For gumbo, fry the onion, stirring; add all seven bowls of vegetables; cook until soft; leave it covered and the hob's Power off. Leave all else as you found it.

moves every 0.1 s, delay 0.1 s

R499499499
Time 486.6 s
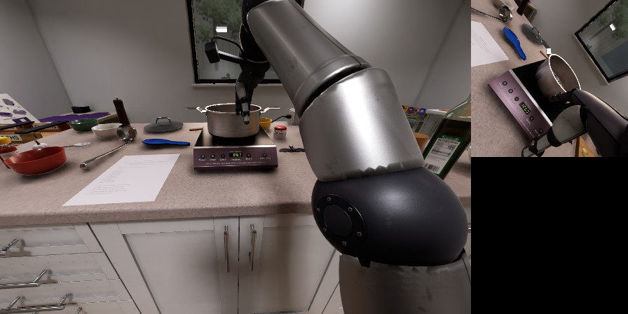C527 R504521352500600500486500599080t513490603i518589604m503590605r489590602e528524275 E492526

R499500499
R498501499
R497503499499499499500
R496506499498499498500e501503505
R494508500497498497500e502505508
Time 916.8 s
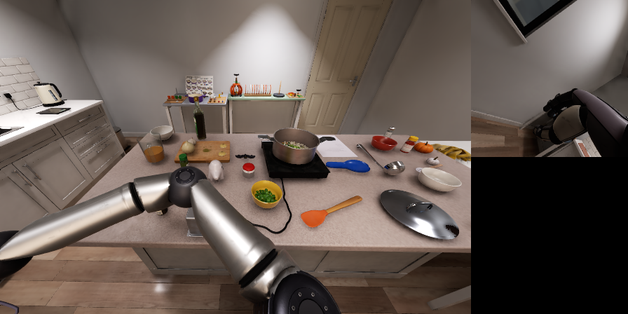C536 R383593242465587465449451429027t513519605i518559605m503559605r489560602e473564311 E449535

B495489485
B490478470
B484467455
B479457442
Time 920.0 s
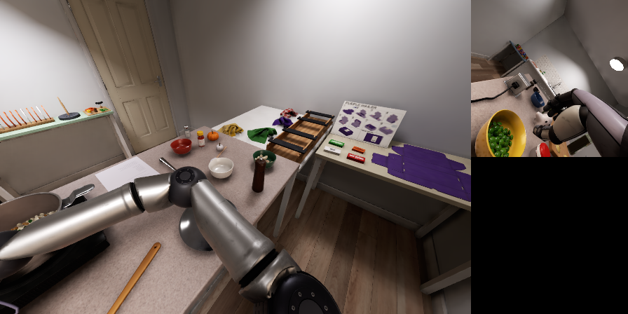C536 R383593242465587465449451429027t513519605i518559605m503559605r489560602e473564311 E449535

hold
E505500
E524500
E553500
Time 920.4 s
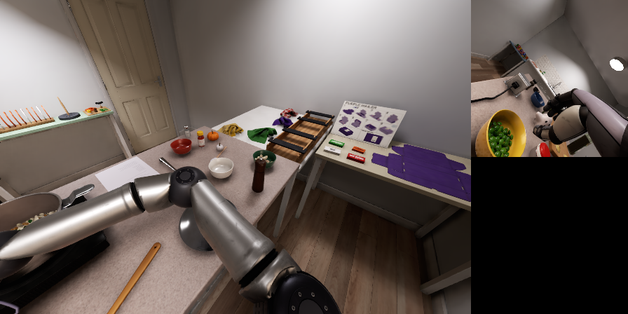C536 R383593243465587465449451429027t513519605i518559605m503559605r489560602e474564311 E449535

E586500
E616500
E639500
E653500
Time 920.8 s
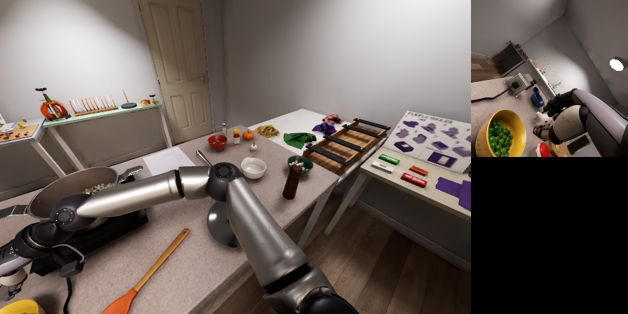C536 R393593276456587476431451447027t513519605i518559605m503559605r489560602e499564315 E466535

E655500
E647500
E627500
E599500
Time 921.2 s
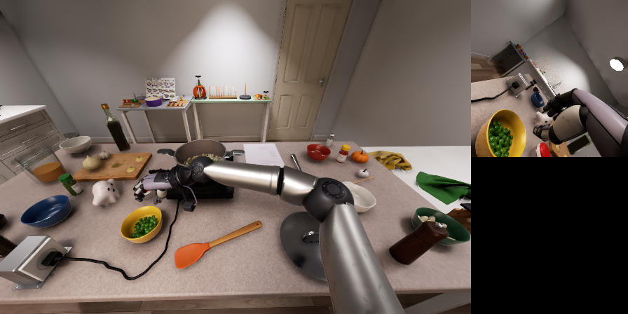C536 R443593331451587507413451499027t513519605i518559605m503559605r489560602e552564299 E503535

E564500
hold
hold
hold
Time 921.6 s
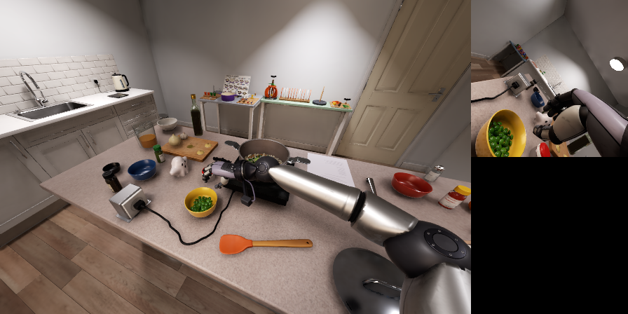C536 R481593344456587523418451529027t513519605i518559605m503559605r489560602e573564277 E522535

hold
hold
hold
R499507499t500499500i500501501m500501500r500501500
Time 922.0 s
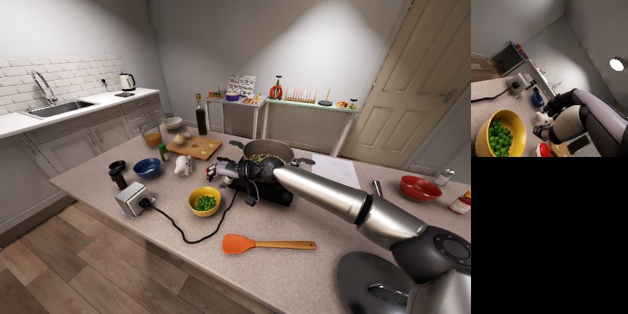C536 R483593344457587524418451530027t513519605i518559605m503559605r489560602e573564276 E523535

R500516498
R500532498i500501500
R501544497m500501500r500501500
R501544497
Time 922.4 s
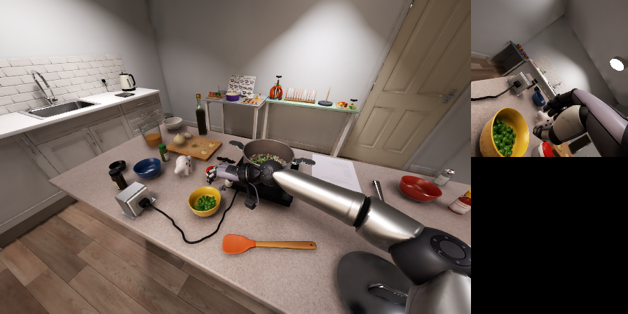C536 R483597344457587524418451530029t513519605i518560606m503560605r489560602e574567276 E523535

R501536498
R500522498
hold
R499504499
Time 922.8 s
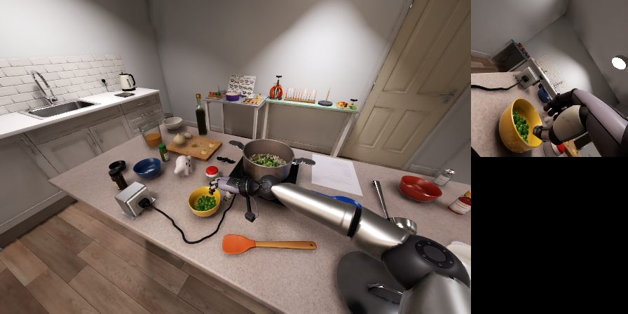C536 R484609344457587524418451530029t513519605i518560605m503561605r489561602e575573277 E523535

hold
hold
hold
R498504499
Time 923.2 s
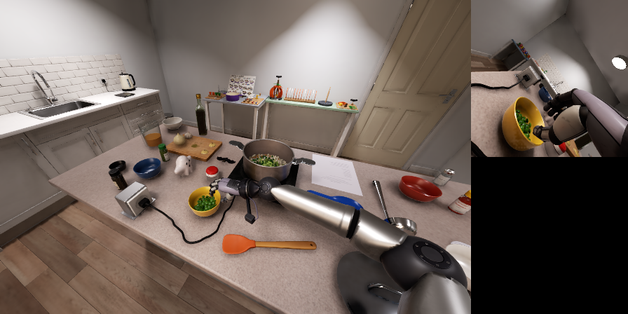C536 R484611344457587524418451530029t513519605i518560605m503561605r489561602e575574277 E523535

R497509499
R495518500
R494525501
R493529502
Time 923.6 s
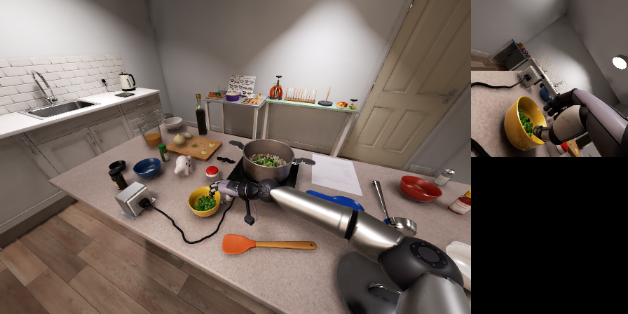C536 R483613344457587524418451530029t513519605i518560605m503561605r489561602e574575277 E523535

R493530502
R493527502
R494525503
R494523503
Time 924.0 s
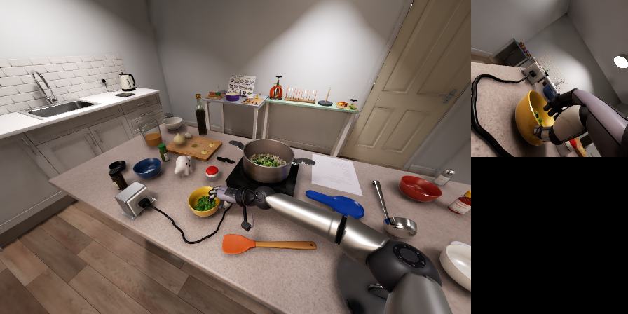C536 R481622344457587524418451530029t513519605i518560605m503561605r489561602e572582278 E523535

R494521503
R495515502
hold
hold
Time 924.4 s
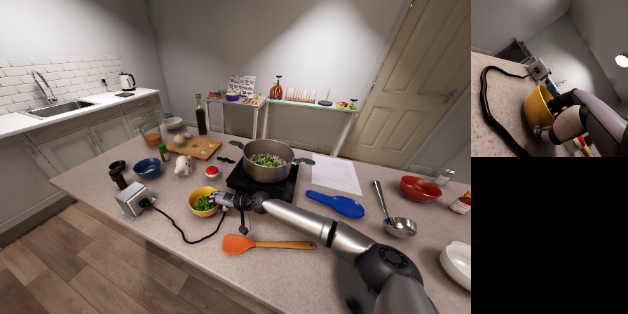C536 R480628345457587524418451530029t513519605i518560605m503561605r489561602e570587279 E523535

Rt500505500i500496500m500495500r500496500
Rt500506500r500495500
Rt500506500i500496500m500495500r500495500
Rt500505500i500496500m500494500r500495500
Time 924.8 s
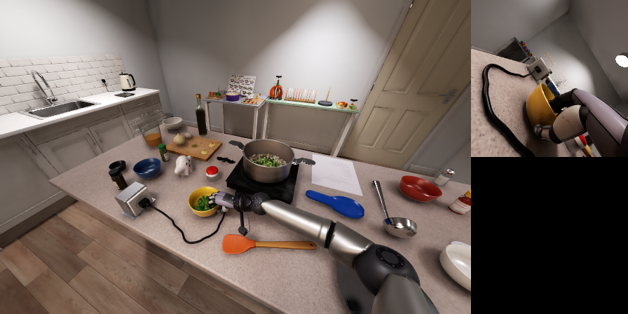C536 R479630346457587524418451530023t513522605i518558605m503558605r489558602e570587279 E523535

Rt500505500i500496500m500495500r500495500
Rt500505500i500496500m500494500r500495500
Rt500505500i500495500m500494500r500495500
Rt500501499i500495500m500494499r500495500
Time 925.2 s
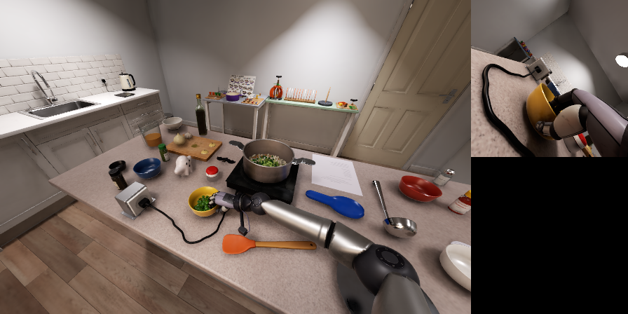C536 R479630345457587524418451530013t513527605i518553605m503551606r489553602e570587279 E523535

Ri500495500m500494499r500495500
Ri500495500m500495500r500494500
Ri500495500m500496500r500494500
Rt500499500i500495500
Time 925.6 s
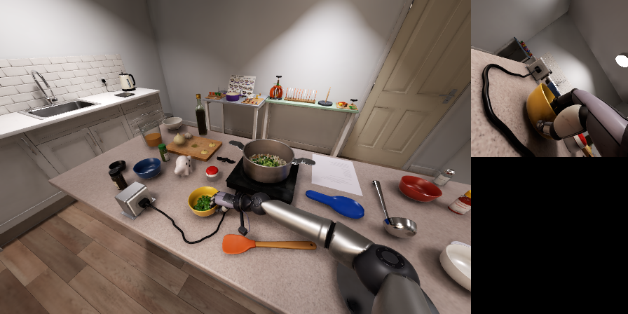C536 R479630345457587524418451530005t513528604i518548605m503544605r489547602e570587279 E523535

Rt500503499i499497499
Rt502520493i499489495m500495497r500496500
Rt504534482i498482489m501491494
Rt506539475i498478486m501489493r502492496
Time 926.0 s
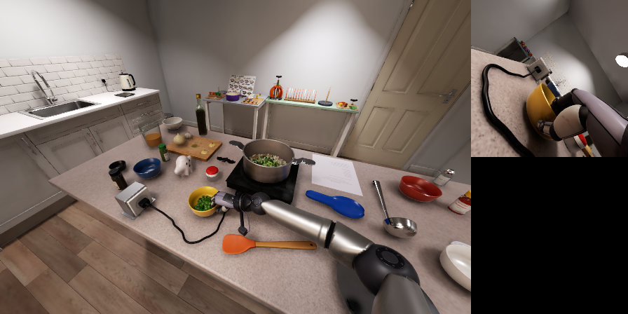C536 R479630345457587524418451530000t513529604i518544605m503541605r489542603e570587279 E523535

R500498500t505537476r503490495
R500490500i498477486m500489494
R500481499t504535477i498476486r501492496
R501471498r500494496
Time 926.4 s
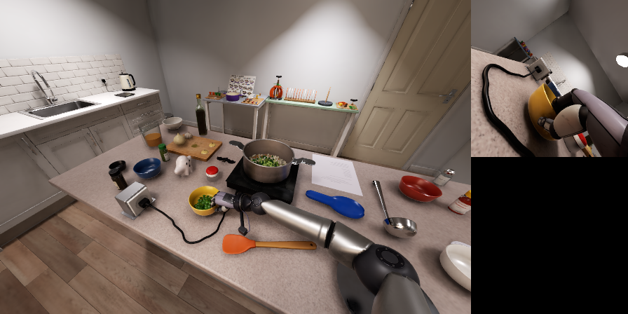C536 R480629346457587524418451530000t515533603i518544605m504540604r491540602e570587279 E523535

R502465497r500496497
R503461495
R504461495
R504467495
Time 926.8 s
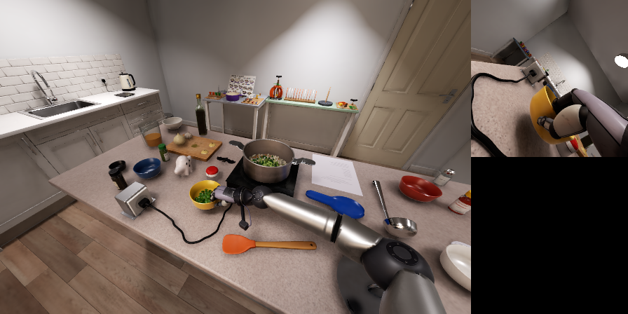C536 R480620345457587524418451530000t516533603i517544605m505539604r490538601e571580279 E523535

R503475496
Rt501535477i498475485r500497498
hold
R500496499
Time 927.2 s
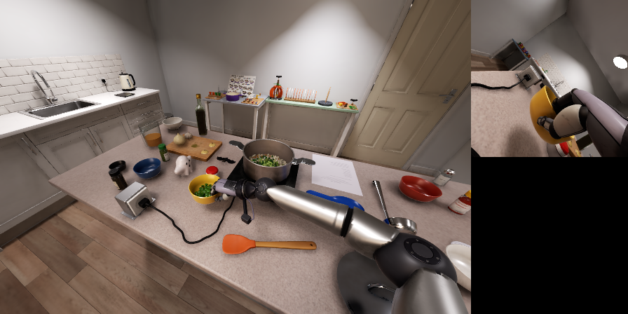C536 R481612344457587524418451530000t516533603i517544605m505539604r490538601e573574278 E523535

hold
hold
hold
hold
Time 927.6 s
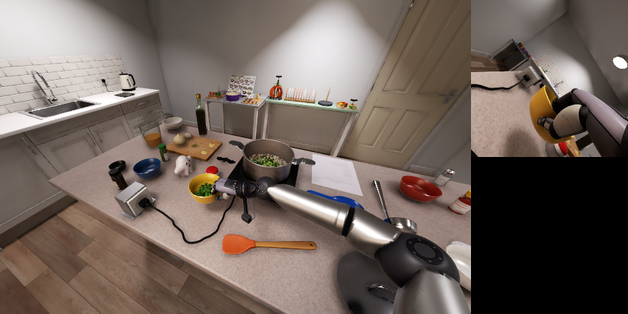C536 R482611344457587524418451530000t515533603i518544605m505539604r489539601e573573278 E523535

hold
hold
R499499498
hold
Rt500535478r501496498
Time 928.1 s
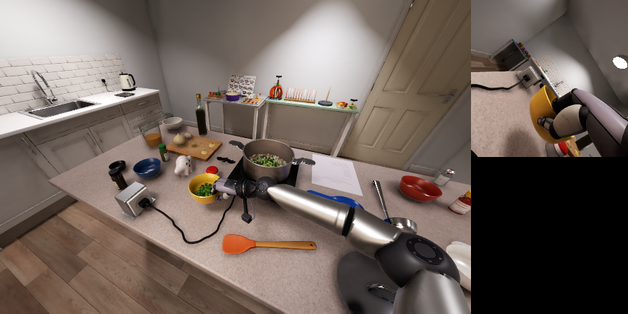C536 R482611344457587524418451530000t515533603i518544605m505539604r489539601e573573278 E523535

hold
hold
R502491502500503501500
R505483505499506502500
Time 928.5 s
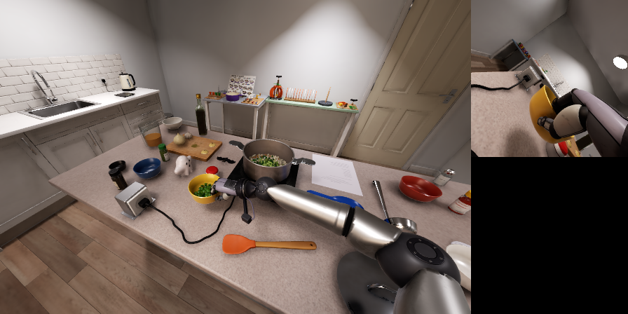C536 R481611344457587524418451530000t515533603i518544605m505539604r489539601e573573278 E523535

R510467511498511504500
R515454516497515506500
R519442521496520507500t500535477m500490493r502495498
R521438524495522507500
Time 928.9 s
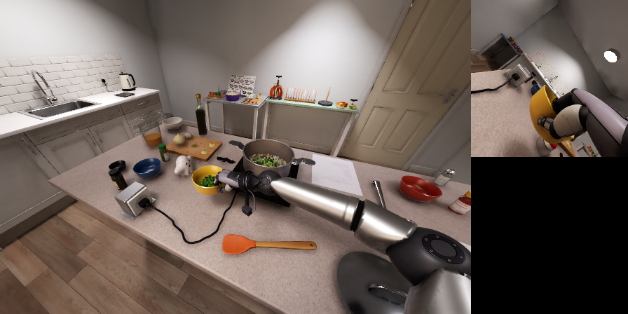C536 R484604347456586526423449539000t515533603i518544605m505539604r489539601e574567276 E523535

R522439525495524508500
R522444526495524508500
R523452525495524508500
R523460526494524508500
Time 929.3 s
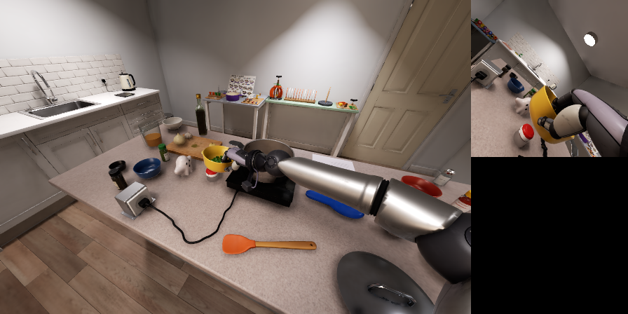C536 R492584356457584532441447561000t515533603i518544605m504539604r490539602e571551272 E523535

R523470526494524508500t499535478
R523478526494524508500
R523487526495525508500
R523492527495525507500
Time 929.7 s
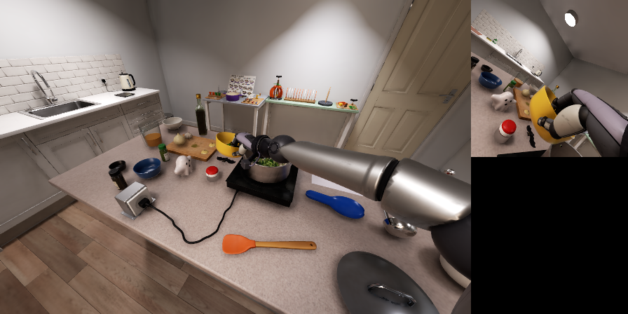C536 R499575364459583536463448577000t515533603i518544605m504539603r490539602e565539268 E523535

R524496527495525507500
R524497527495525507500
R524498527495525508500
R523497526495524508500
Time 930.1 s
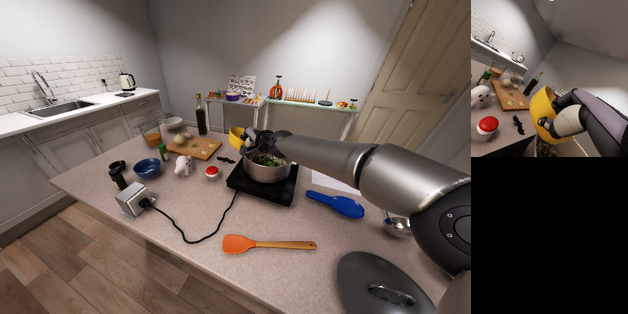C536 R506574373462583541490452587000t515533603i518544605m504539603r490538602e554533267 E523535

R520497522495521510500
R516497517495517513500
R511497510495511517500
R507499505496506521500
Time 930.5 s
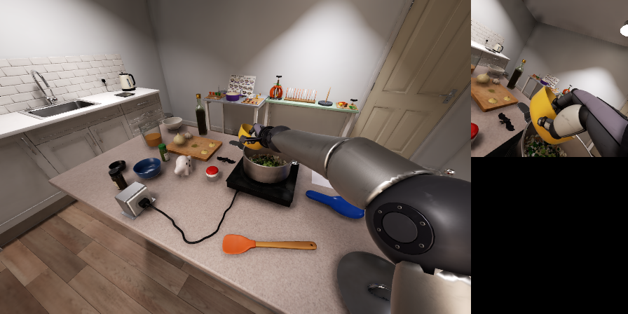C536 R513574380462581544514458590000t515533603i518545605m504539603r490538602e543532269 E523535

R504499502496502524500t498535478m501491494
R504499500496501525500
R504498500496500526500
R505497499497500526500
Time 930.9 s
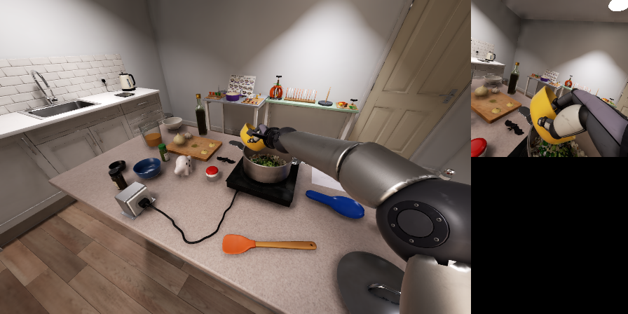C536 R514574382444572542527468591000t514533603i517545605m503539603r490538602e549536271 E523535

R506497500497500526500
R507496500497500526500
R508495500496500526500
R509495500496500526500
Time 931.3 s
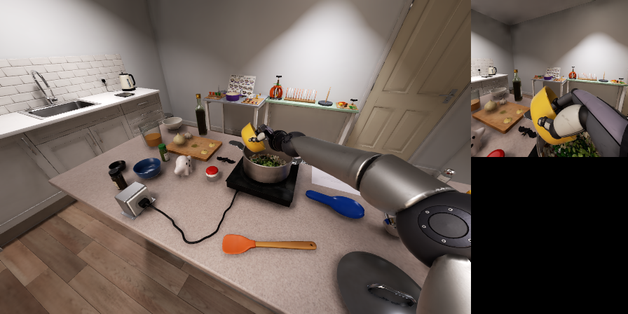C536 R515573382428558539533479592000t514533603i517545605m503539603r490538601e559542272 E523535

R511495501496500526500
R512495501497500526500
R514495501497500526500
R515496501497500526500
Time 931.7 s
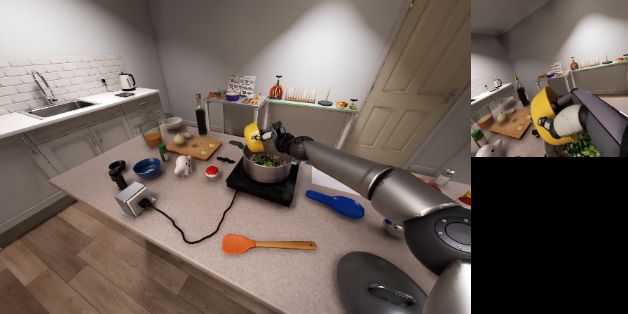C536 R517571382415537537537493593000t514533603i517545605m503539603r490538601e567549273 E523535

R516496501496500526500t497534478r500498499
R517497502496500526500
R518497502496500526500
R518499502497499526500
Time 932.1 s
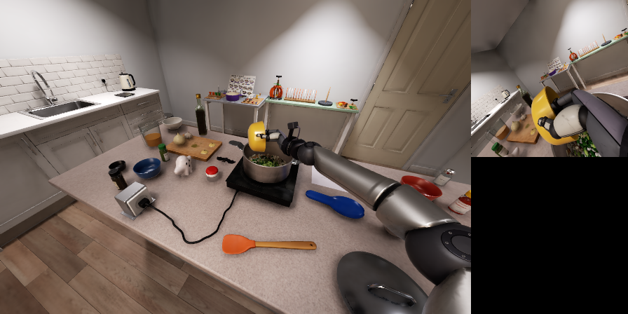C536 R523569383407511536537510592000t514533603i517545605m503539603r490538601e574559274 E523535

R518500502497500526500
R518501502497500526500
R517502502496500526500
R517502502496500526500
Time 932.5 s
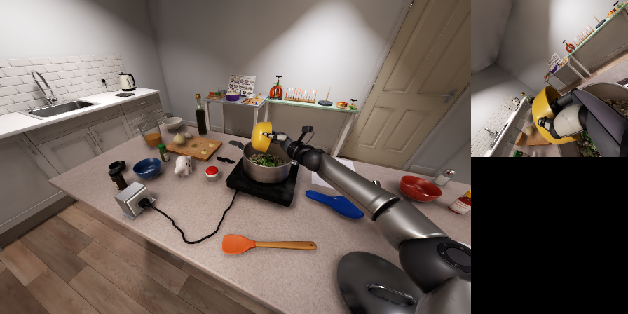C536 R528569384408487536532524592000t514533603i517545605m503539603r490538601e578569274 E523535

R517503502496500526500
R516504502497500526500
R515504501497500524500
R513504501497500522500
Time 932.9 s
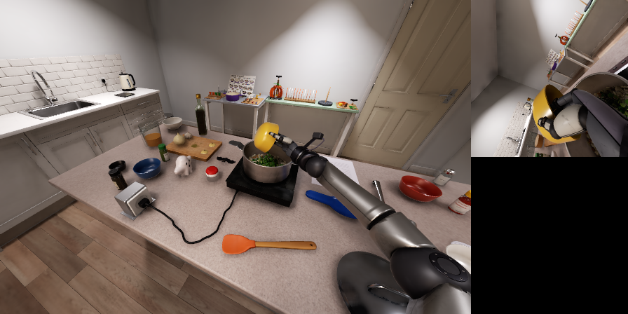C536 R534569385414464537524536590000t514533603i517545605m503539603r490538601e579577274 E523535

R510503501498500518500
R508502501498500514500
R505501500499500510500
hold
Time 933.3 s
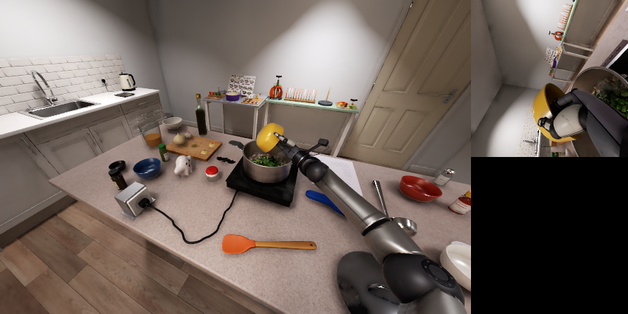C536 R538570386423449538516542589000t514533603i517544605m503539603r490538601e579584274 E523535

R498499499500500500500
R495498498501500495500
R490496498502500488500
R486495497503500482500
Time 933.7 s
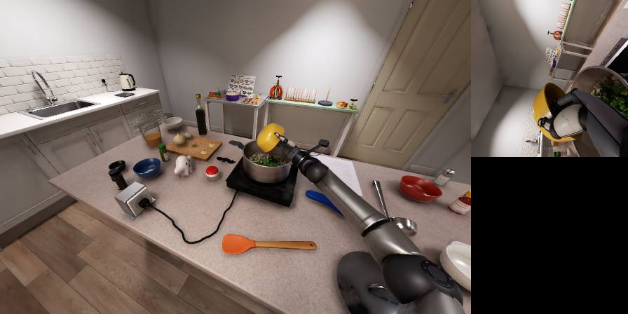C536 R538570386423449538516543589000t514532603i517544605m503539603r490538601e579585274 E523535

R482493496504500475500
R478493495505500470500
R475492495506500465500
R474493495507500462500
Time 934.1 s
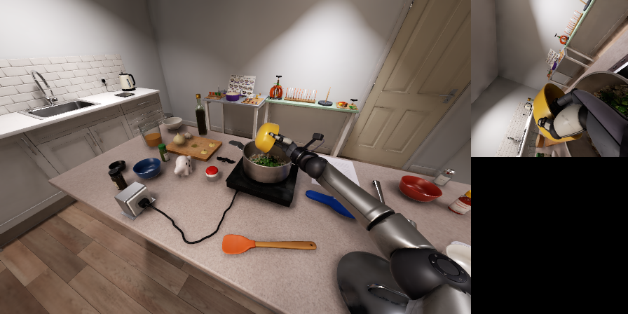C536 R533570385412469537526533591000t513532603i517544605m503539603r490538601e579578274 E523535

R473494495507500461500
R474496495507500460500
R475497495507500460500t497535477m501492495
R475499495506500460500
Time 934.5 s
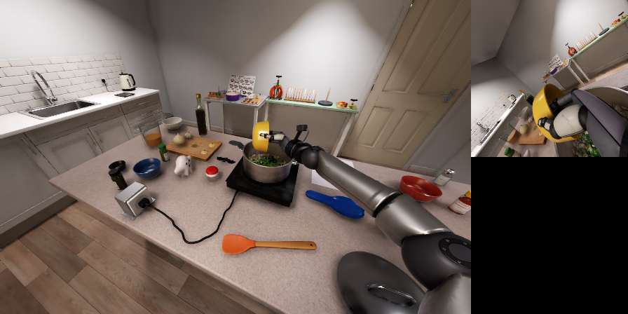C536 R524569383407504535536513592000t513532603i517544605m503539603r490538601e576565274 E523535

R476501495506500460500
R477502495507500460500
R480502496507500460500
R483502496507501460500
